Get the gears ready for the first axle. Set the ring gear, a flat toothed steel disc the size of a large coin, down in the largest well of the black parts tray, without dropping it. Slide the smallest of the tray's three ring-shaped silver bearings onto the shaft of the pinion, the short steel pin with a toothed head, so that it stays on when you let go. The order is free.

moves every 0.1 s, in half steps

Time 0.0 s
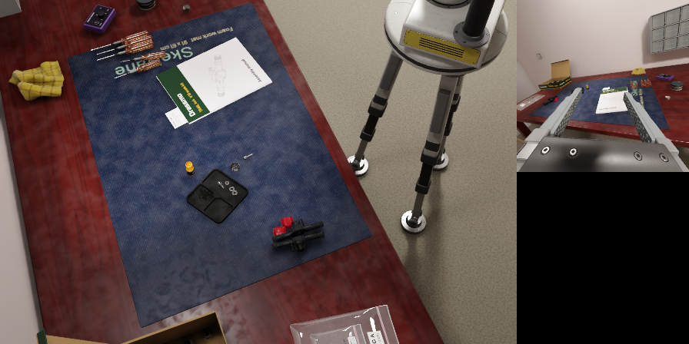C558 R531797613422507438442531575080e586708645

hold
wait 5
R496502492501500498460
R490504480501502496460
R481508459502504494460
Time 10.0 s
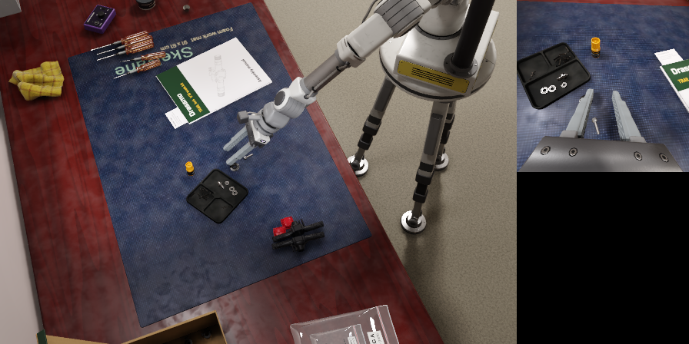C558 R466858489433573488481500598036e570754513

R486504510500480500500
R489510507500488500500
R492516504500494500500
R493512502
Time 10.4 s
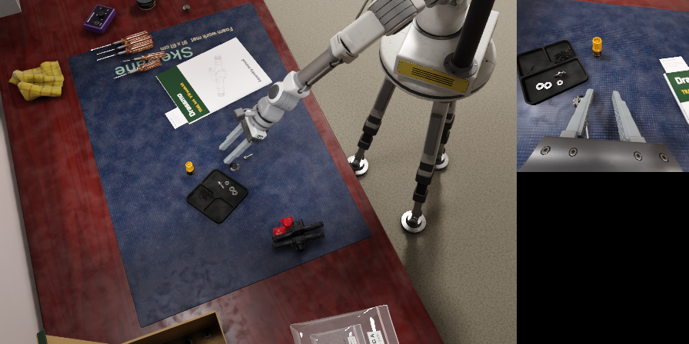C558 R464860490435573480470500595036e566755515

R496506501
hold
hold
R495498502500502500500
R494490506500504500500
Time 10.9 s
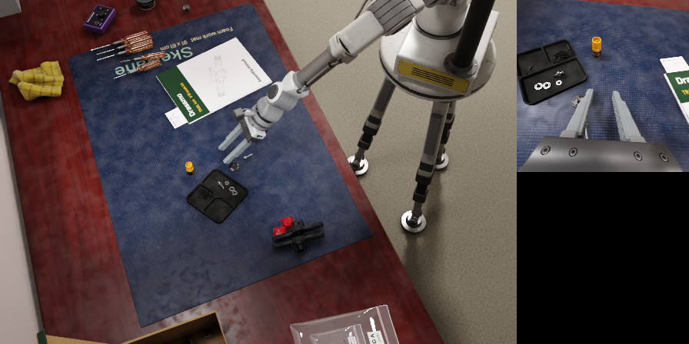C558 R463860491435573480470500595036e566755515

R487488512500510500500
R486492514500516500500
R487506512500514500500
R491514507
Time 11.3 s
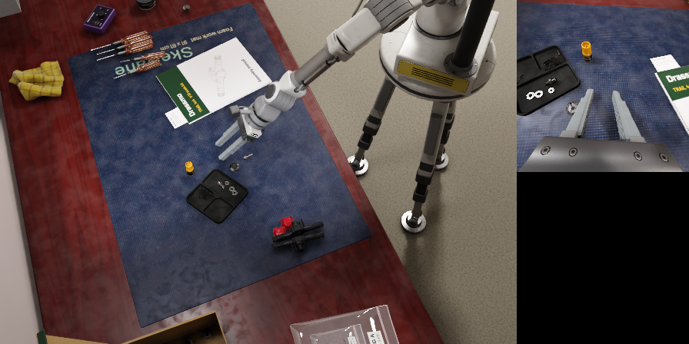C558 R461859493433573485478500598036e565754516

R494516504
R496508501
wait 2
R498502499
R501496498
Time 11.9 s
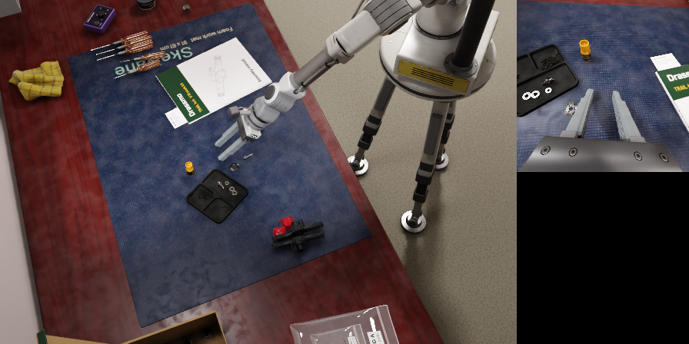C558 R461860494433573485478500598036e564755516

R510490491
R523486483
R532494475
R532504475
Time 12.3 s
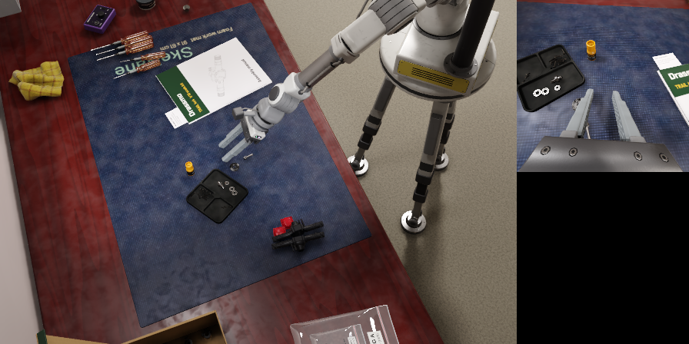C558 R464858491433573485478500598036e568753514

R519512481
R506512494
R501512498
R501514498
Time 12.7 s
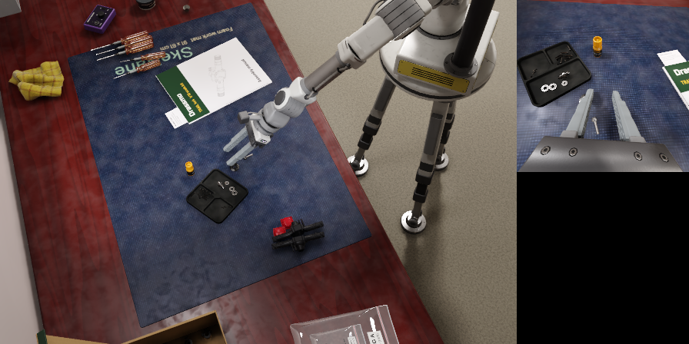C558 R467859489433573485479500598036e571755511

hold
hold
R498506499501498498500
R495500502501494498500
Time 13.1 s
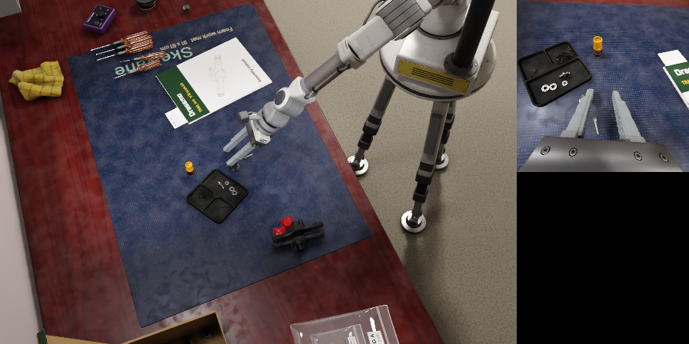C558 R467859489433573485478501598036e570755512

R488500510503488499500
R482500515502486501500
R483506513500488500500
R487514508
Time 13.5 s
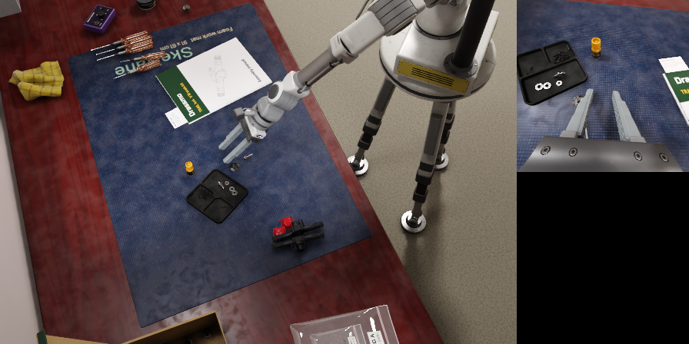C558 R463860491435573479470500595036e567754515

R492514504
R497512501
hold
hold
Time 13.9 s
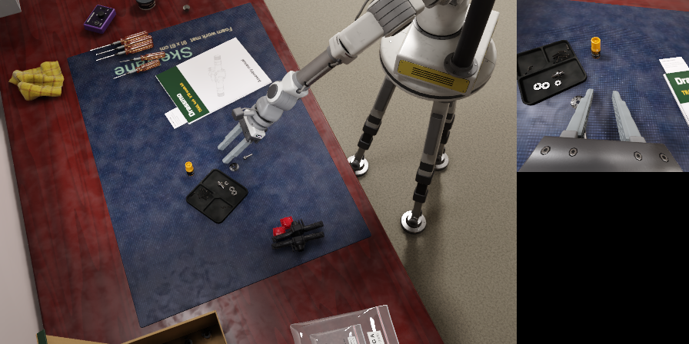C558 R463860491435573479470500595036e566755515

R498504499
R503498499
R515494488
R526494480
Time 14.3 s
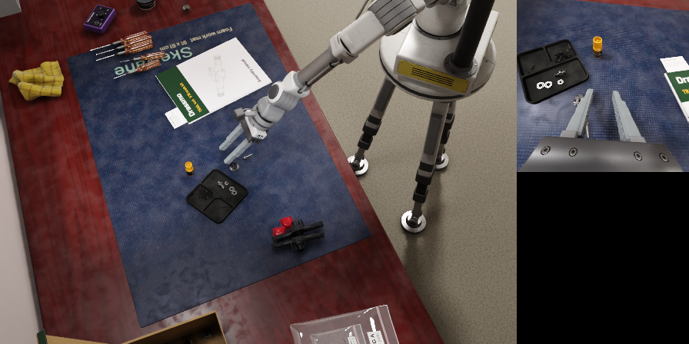C558 R465859490435573479470500595036e567754515

R521502482
R510514491
R503516497
R503518497
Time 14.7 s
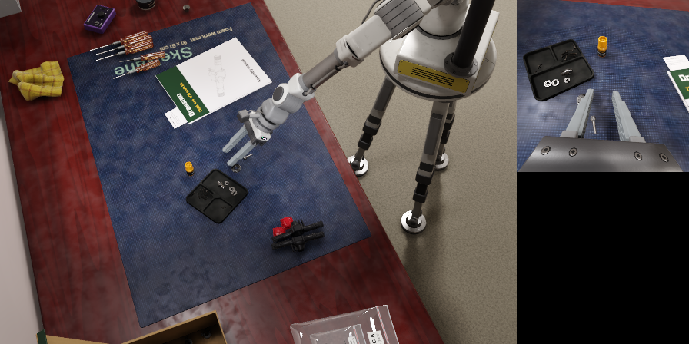C558 R467859488434572479470501595035e570755512

hold
hold
R501508498503502499500
R497500501503504497500
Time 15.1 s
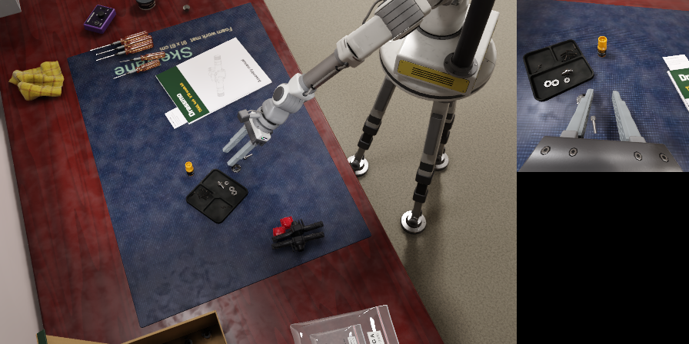C558 R467859488434572479471501596036e570755512

R490498509503510499500
R483500517503516499500
R486508516
R488514510500506500500
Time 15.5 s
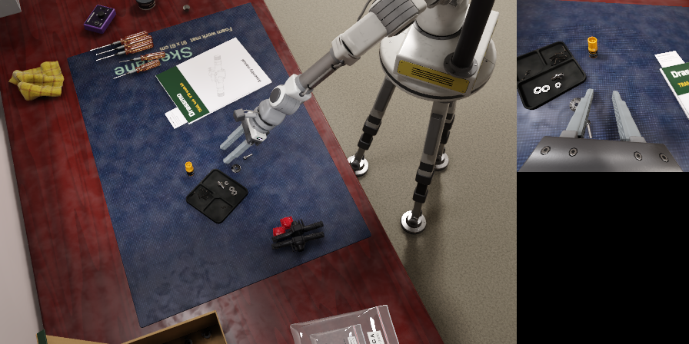C558 R464860491434573485478500598036e567754514

R495514502
R496512501
hold
hold
R499504497500498500500
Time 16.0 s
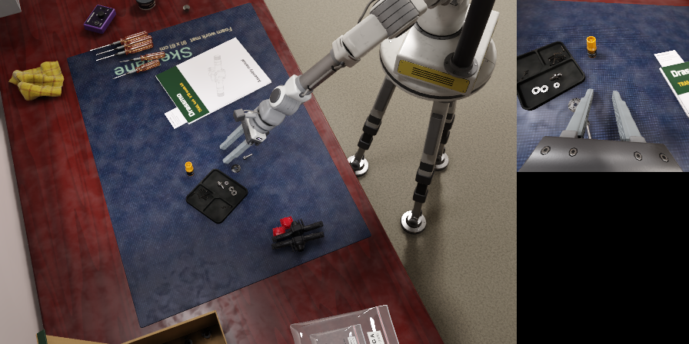C558 R464860491433573485478500598036e568755513

R502496494500496500500
R514492486500490500500
R523494478500484500500
R520504480500486500500
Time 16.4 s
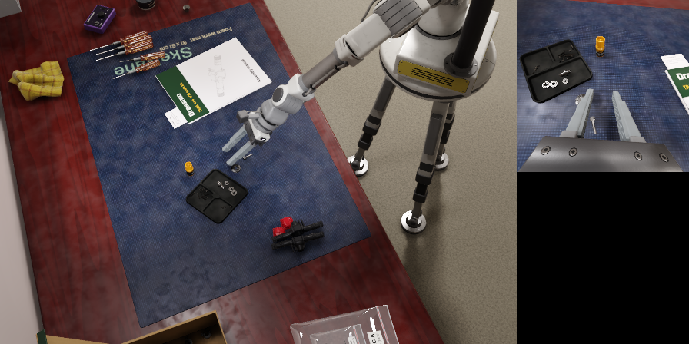C558 R466859489434573481473500596036e569754513

R511514487
R505516493
R505518493
hold
hold
